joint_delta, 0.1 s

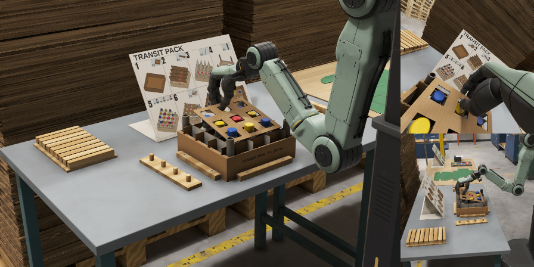R joints -3 3 125 -2 -75 2, 612 42 148, 27 0 -96, 96 1 27, 9, tips 19 40 148, 31 68 150, 8 69 150, -13 52 67. Torso joints 643. Base. Camera -815 994 780, 78 -48 -39, -53 -85 -2

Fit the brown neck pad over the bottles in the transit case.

R500496502502507501491t503520493i498489496m499491496r500500500 B500500500
